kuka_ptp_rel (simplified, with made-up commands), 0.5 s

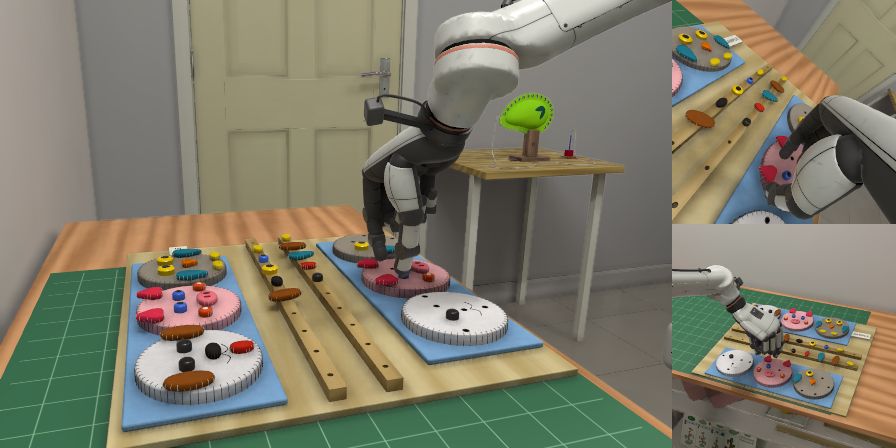R joints 7 15 100 -62 75 76, 605 -191 74, 0 0 -100, 8 -100 0, 23, tips 21 36 177, 21 98 178, 9 61 105, -14 57 94, -30 55 85. Torso joints 270. Base. Camera 909 497 321, -30 -92 -26, -95 31 1

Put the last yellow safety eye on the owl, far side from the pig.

PTP_REL {A1 -0.04, A2 1.27, A3 1.05, A4 -0.18, A5 -1.66, A6 2.75}
GRIP(22.6)
